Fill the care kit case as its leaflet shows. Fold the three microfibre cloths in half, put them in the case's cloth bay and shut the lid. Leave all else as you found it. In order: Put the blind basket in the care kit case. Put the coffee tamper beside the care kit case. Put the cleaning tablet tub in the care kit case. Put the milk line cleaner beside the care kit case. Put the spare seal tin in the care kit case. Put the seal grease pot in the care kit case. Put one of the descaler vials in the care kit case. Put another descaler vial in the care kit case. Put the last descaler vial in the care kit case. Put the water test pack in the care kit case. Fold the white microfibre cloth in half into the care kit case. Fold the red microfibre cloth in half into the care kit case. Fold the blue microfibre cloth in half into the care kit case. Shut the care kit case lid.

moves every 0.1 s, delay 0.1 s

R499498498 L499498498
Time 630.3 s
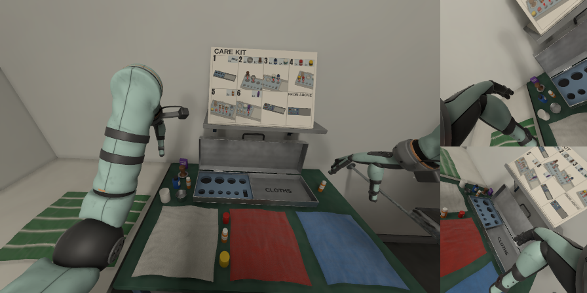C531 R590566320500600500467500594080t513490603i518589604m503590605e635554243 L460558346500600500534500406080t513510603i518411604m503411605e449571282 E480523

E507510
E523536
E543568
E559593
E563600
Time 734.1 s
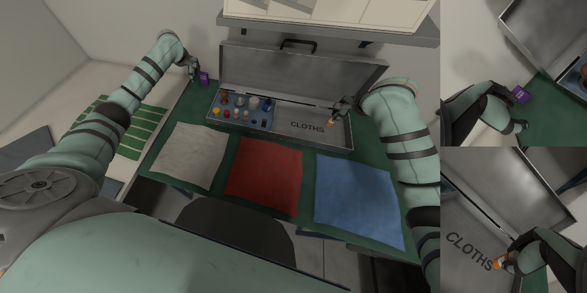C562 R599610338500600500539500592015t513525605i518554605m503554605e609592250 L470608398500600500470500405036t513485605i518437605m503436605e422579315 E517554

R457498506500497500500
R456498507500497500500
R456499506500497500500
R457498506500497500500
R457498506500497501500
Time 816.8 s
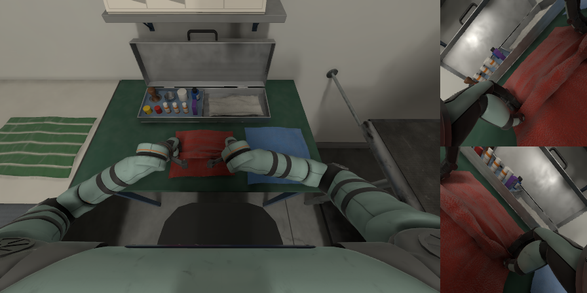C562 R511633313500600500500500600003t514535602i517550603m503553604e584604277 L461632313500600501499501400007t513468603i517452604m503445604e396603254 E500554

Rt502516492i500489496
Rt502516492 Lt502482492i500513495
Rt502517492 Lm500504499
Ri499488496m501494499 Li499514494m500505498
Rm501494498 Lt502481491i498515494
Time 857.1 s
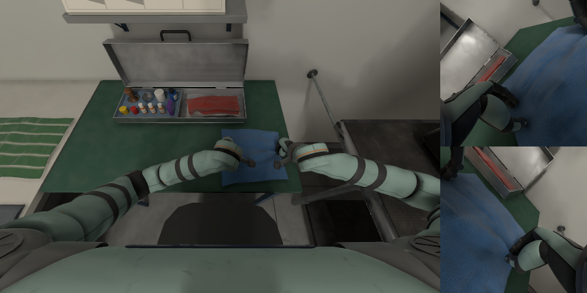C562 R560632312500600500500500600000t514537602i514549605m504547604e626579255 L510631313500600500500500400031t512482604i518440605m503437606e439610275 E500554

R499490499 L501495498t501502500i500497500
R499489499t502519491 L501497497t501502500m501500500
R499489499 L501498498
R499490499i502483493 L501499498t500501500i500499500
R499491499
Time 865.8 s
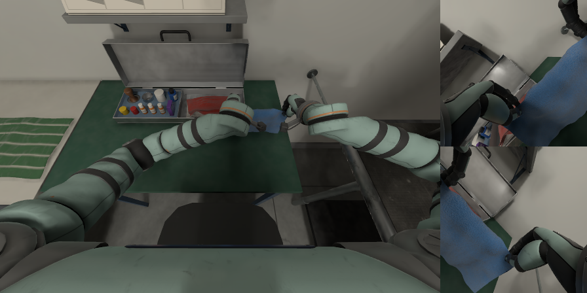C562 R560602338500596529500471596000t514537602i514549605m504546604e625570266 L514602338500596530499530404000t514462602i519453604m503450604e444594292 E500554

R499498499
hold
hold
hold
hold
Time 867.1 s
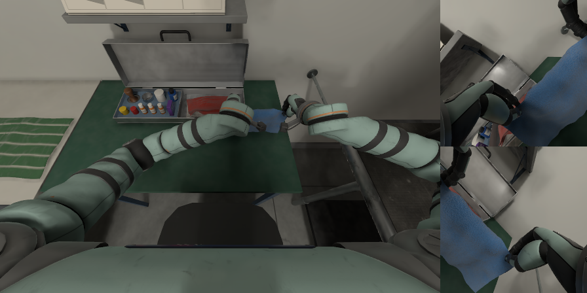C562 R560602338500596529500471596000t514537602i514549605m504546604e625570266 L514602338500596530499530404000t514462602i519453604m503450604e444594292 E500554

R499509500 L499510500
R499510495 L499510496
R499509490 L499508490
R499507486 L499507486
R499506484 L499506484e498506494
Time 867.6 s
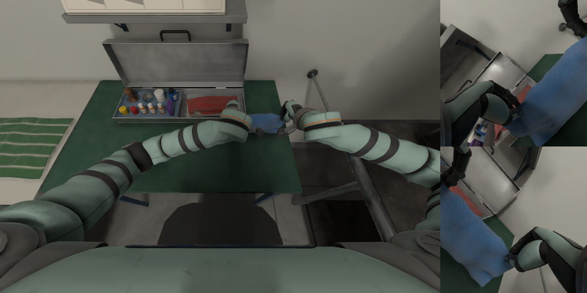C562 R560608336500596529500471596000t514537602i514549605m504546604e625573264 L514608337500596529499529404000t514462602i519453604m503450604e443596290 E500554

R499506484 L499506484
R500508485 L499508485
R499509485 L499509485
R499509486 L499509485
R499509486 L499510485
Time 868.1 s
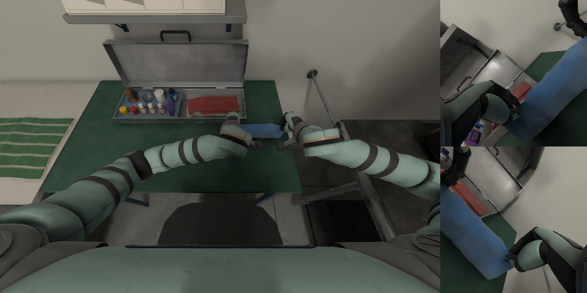C562 R560614328500596530500470596000t514537602i514549605m504546604e626577257 L514613328500596530499530404000t514462602i519453604m503450604e442602285 E500554

R499509486 L499510486
R499510486 L500510486
R499511486499500500500e501503493 L499510487499500500500e498505495
R499511486498500500500e501502495 L499510487498500500500e498504496
R499510487498500500500 L499511487498500500500
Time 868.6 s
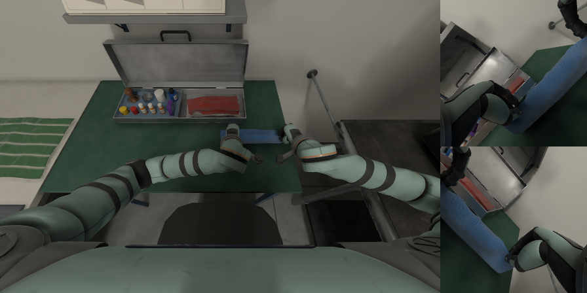C562 R560620320500596529500471596000t514537602i514549605m504546604e627579253 L514620321500596529499529404000t514462602i519453604m503450604e441606281 E500554

R499510488498500500500 L499511487498500500500
R499510487498500500500 L499511487498500500500
R499510487498500500500 L499510487498500500500
R499510487498500500500 L500510486497500500500
R499509486497500500500 L500509486496500500500
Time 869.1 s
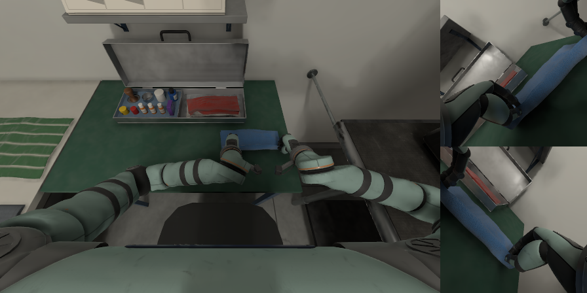C562 R560626314500597525500475597000t514537602i514549605m504546604e627581248 L514626314500597525499525403000t514462602i519453604m503450604e441609276 E500554

R500508485496500499500 L499508486496500500500
R500505485496500499500 L499505486496500499500e499504493
R499503486496500500500 L499502486497500499500e500504494
R499501489497500500500 L499501489498500500500
R499499492498500500500 L499500492498500501500
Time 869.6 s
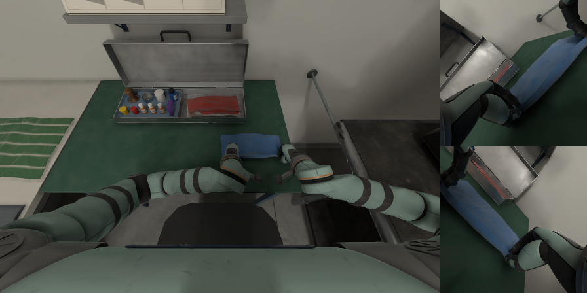C562 R560630306500598518500482598000t514537602i514549605m504547604e628582245 L514630307501598518499518402000t514462602i519453604m503450604e441612272 E500554

R499498495 L499499495
R499499498
hold
hold
hold
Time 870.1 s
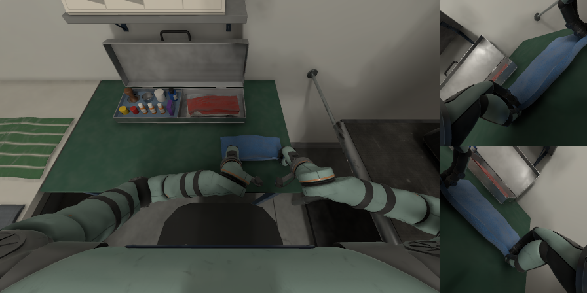C562 R560631304500599517500483599000t514537602i514549605m504547604e628582245 L514630305500599517499517401000t514462602i519453604m503450604e442613271 E500554

R499496501 L499496500
R499493502501500500500 L499494502501500499500
R500491504502500500500 L499491504502500499500
R499489506502500500500 L499488506502500500500
R498486508503500500500e495512493 L499486508503500500500
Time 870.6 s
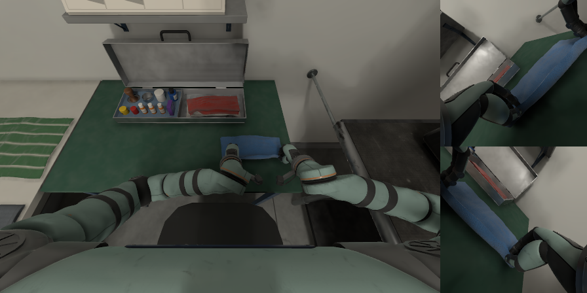C562 R560627307500598519500481598000t514537602i514549605m504546604e628581246 L514627307500598519499519402000t514462602i519453604m503450604e442612272 E500554

R497483510504500500500e484535476 L499484510504500500500
R497480511504500500500e469554465 L498481511504500500500
R498478512504500499500e453562466 L497479512504500500500
R498478513504501499500e447555479 L496478514504500500500
R501498500501500499500 L500505494499500500500
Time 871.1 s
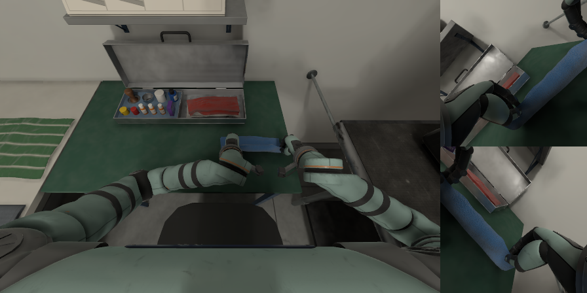C562 R560621311501597523500477597000t514537602i514549605m504546604e621595236 L513619314500597525499525403000t514462602i519453604m503450604e443610275 E500554

hold
hold
hold
hold
hold
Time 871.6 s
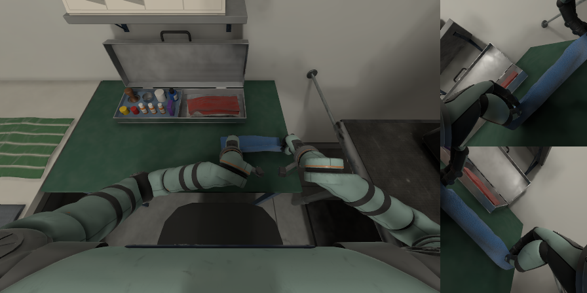C562 R560621312501597524500476597000t514537602i514549605m504546604e621595237 L513621312500597523499523403000t514462602i519453604m503450604e443611274 E500554

hold
hold
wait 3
R499497499e497503497 L499497499
R499491499e488508489 L499491499e499490502
R497483498e479510482 L499483498e498480501
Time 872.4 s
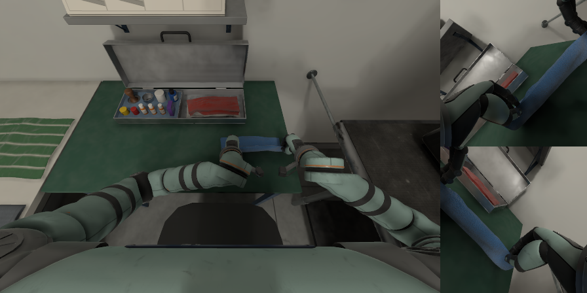C562 R561621312502597524500476597000t514537602i514549605m504546604e620595236 L513621312500597523499523403000t514462602i519453604m503450604e443611274 E500554

R499498498500500500500 L499496498e501501499
R499497498 L499493498e502501499
hold
hold
hold
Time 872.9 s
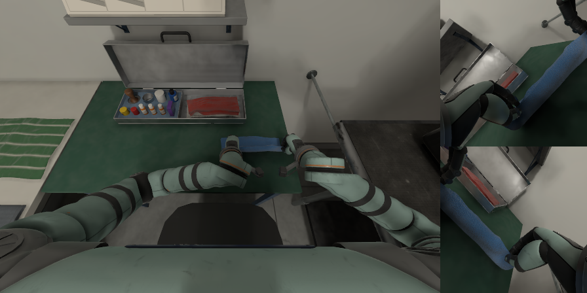C562 R561620312502597524500476597000t514537602i514549605m504546604e621595236 L513621312501597523499523403000t514462602i519453604m503450604e443611274 E500554

hold
B500502501
B500513501
B499528501
R495498500500500499500 L495499500
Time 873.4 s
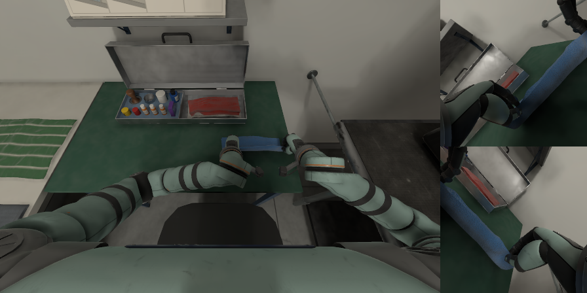C562 R561620312502597524499476597000t514537602i514549605m504546604e620595237 L513621312501597523499523403000t514462602i519453604m503450604e443611275 E500554

hold
R504499499
hold
hold
hold
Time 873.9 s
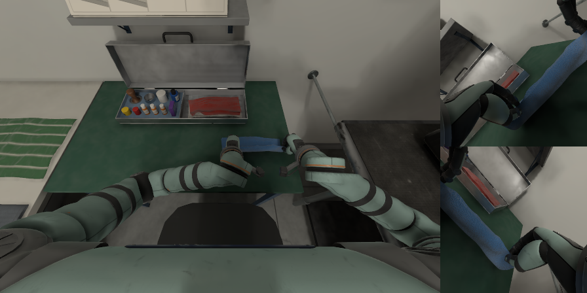C562 R561620312503597524499476597000t514537602i514549605m504547604e620595237 L514621312500597523499523403000t514462602i519453604m503450604e443611274 E500554

hold
hold
hold
hold
R499498499
hold
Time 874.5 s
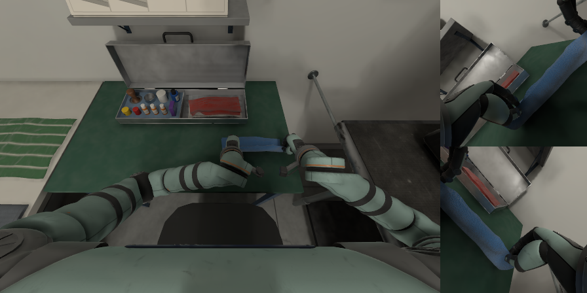C562 R561620312503597524499476597000t514537602i514549605m504546604e621595237 L514621312500597523499523403000t514462602i519453604m503450604e443611274 E500554

hold
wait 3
R497498500e502497505
R493498504499498501500e506489517
R490497508497498503500e511477531
R493497511495499503500e513467539
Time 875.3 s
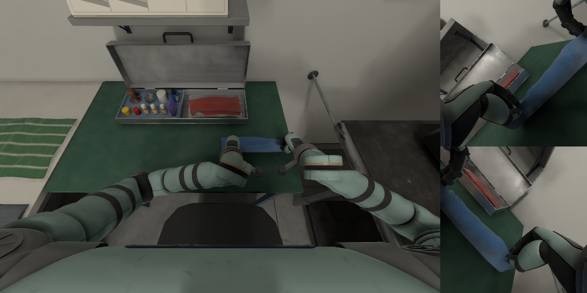C562 R559620314500598522498478598000t514537602i514549605m504546604e623590244 L513621312500597523499523403000t514462602i519453604m503450604e443611274 E500554

R499496511495501501500e512462536
R503495508496502500500e508469525
R503495503498502500500e504482513
R501497499499501500500
hold
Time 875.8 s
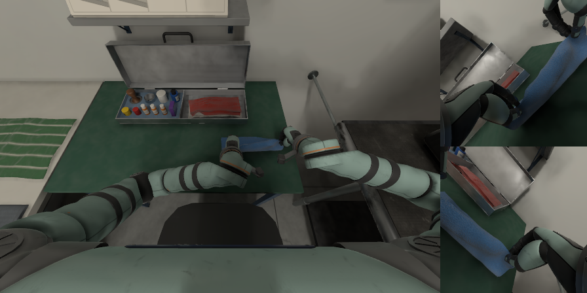C562 R560619318500599516501484599000t514537602i514549605m504546604e627578255 L513621312500597523499523403000t514462602i519453604m503450604e443611274 E500554

hold
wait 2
R499498501 L499497501
R499496503 L500495504
R499494505 L500494507
R499493507 L499493509499500500500
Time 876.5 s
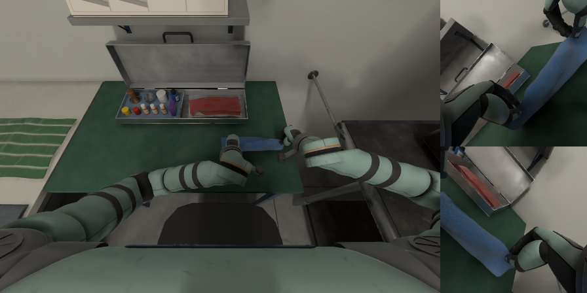C562 R560618319500599516501484599000t514537602i514549605m504546604e627577256 L514620314500597523499523403000t514462602i519453604m503450604e444610275 E500554

R499491510501500500500 L499491512
R500489512 L499489514499500500500
R500488513501500500500 L499488516499500500500
R499487513 L500487517e501489515
R499486513502500500500 L500486518
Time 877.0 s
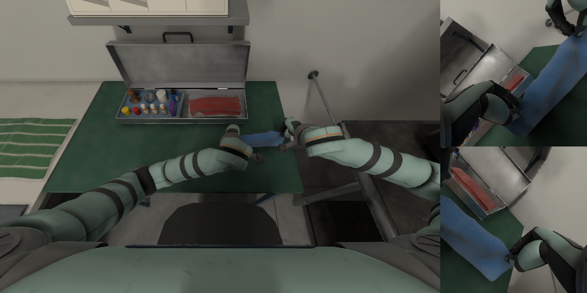C562 R560613325500599517501483599000t514537602i514549605m504546604e626575261 L514616321500598521499521402000t514462602i519453604m503450604e445606280 E500554

R499485513503500500500 L499485517
R499485511503500500500 L499484515
R499484510503500500500 L499482514502501499500
R499483509503500500500 L499482513503501500500
R499482510503500500500 L499482513503500500500
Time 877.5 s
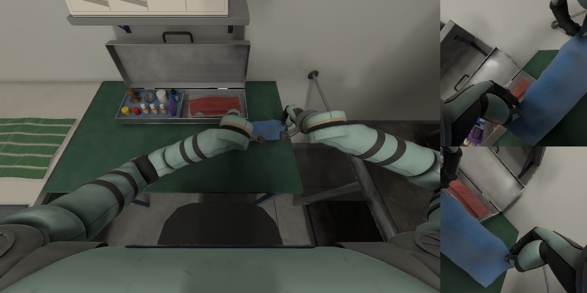C562 R560606332500598521501479598000t514537602i514549605m504546604e625572264 L514607331501597522498522403000t514462602i519453604m503450604e446601286 E500554

R499483510503500500500 L500481514504500500500e501487513
R499483510503500500500 L500482513504500500500e500486513
R499484508503500500500 L499482511e501488510
R499484507503500499500 L498482510502500499500
R499485505503500499500 L499484507502500499500
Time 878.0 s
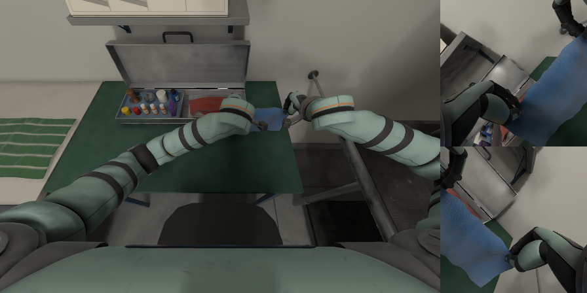C562 R560598338500597526501474597000t514537602i514549605m504546604e625570267 L514599338500596527498527404000t514462602i519453604m503450604e447596291 E500554

R499487503502500500500 L499486505502500500500
R499490502 L499489503
R499493502501500500500 L499492502501500500500
L499495501
R499497499501500500500
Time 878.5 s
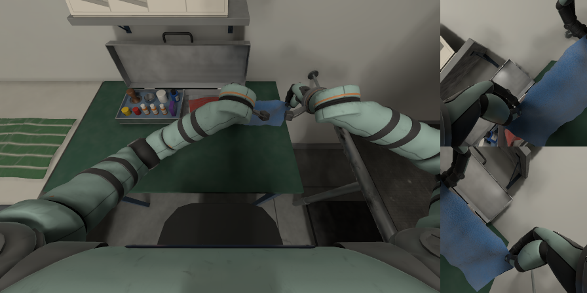C562 R560593340500596529501471596000t514537602i514549605m504546604e624568269 L514593341501596529498529404000t514462602i519453604m503450604e448593293 E500554

hold
hold
hold
hold
B500508500
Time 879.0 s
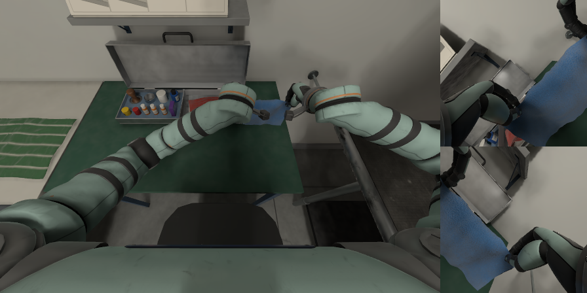C562 R560593340500596530501470596000t514537602i514549605m504546604e624568269 L514593341501596530498530404000t514462602i519453604m503450604e448593293 E500554

B499523499
B499538498
B498546498
B498547498
B499541498
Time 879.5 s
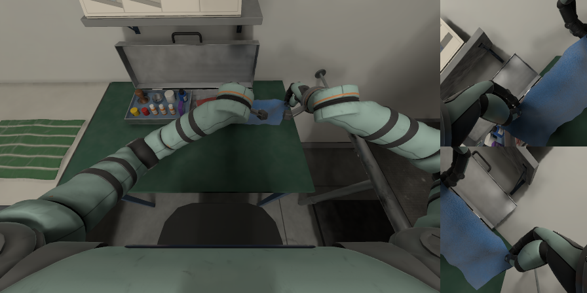C562 R559592340500596530500470596000t514537602i514549605m504546604e621568269 L513593341501596529499529404000t514462602i519453604m503450604e445593293 E500554

B499528499
hold
hold
hold
hold
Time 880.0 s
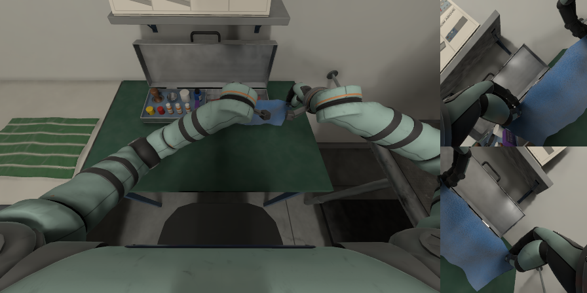C562 R560593340500596530501470596000t514537602i514549605m504546604e625568268 L515593341500596530498530404000t514462602i519453604m503450604e449593293 E500554

hold
hold
hold
hold
hold
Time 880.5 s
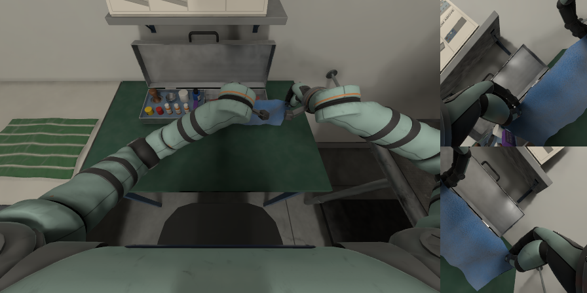C562 R560592340500596530500470596000t514537602i514549605m504546604e625568269 L514593341501596530498530404000t514462602i519453604m503450604e449593293 E500554

hold
R498498499
L497498499
R497498501 L497498501
R496498503501500500500 L496498503501500500500
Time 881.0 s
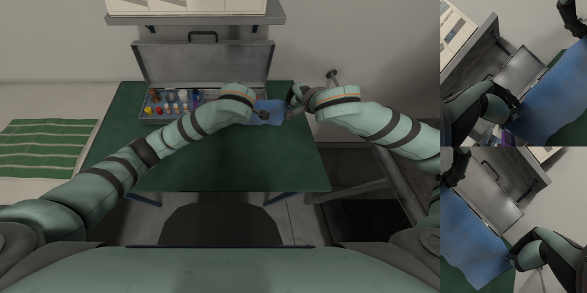C562 R560593341500596530501470596000t514537602i514549605m504546604e624568269 L514593341501596530498530404000t514462602i519453604m503450604e448593293 E500554

R495498506 L495498506
R493498508502500500500 L493499508502500500500
R491499511 L491499511502499500500
R490498514503500500500 L489498513502499500500
R489497516504500500500 L488497516503499500500
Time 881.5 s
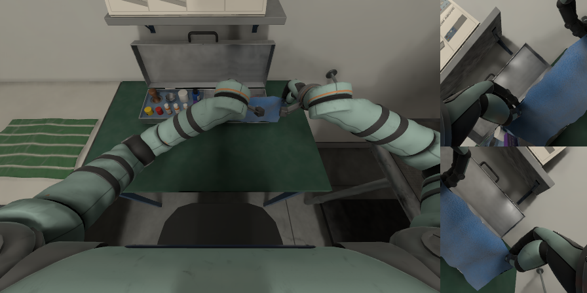C562 R556593346500595532501468595000t514537602i514549605m504546604e620571274 L511593347500595532499532405000t514463602i519453604m503450604e444590295 E500554

R488498518503499500500 L487497518504499500500
R488498521503499500500 L488498520504500500500e484487508
R488498522503500500500 L489498522503500500500e485485509
R490498523503500500500 L490498523502500499500m501507498
R491498523503500500500 L491498523502500499500
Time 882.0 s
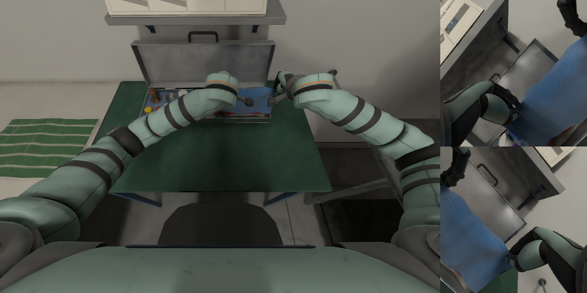C562 R551592358500593537500463593000t514537602i514549605m504546604e612575281 L505592358500593537500537407000t514463602i519453604m503450604e437584299 E500554

R493498523 L492498523502500500500
R493498524502500500500 L493498523502500500500t502481490i498514494m501507497
R494498524502500500500 L494498524
R495499524502500500500 L494499525502500500500e499486507
R496499524 L496499525m500508497e501485507
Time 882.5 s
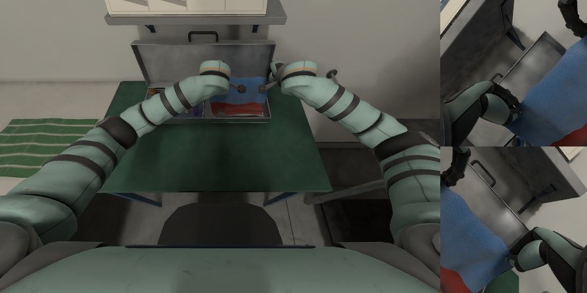C562 R547592372500592540500460592000t514537602i514549605m504546604e605575288 L501592372500592540500540408000t514463602i518454604m503450604e435578302 E500554

R497499525 L497499524e505487506
R498499524501500500500 L498500523e508488506
R499500523 L499500523t502480490
R500501520 L500501520
R499503517 L500503516
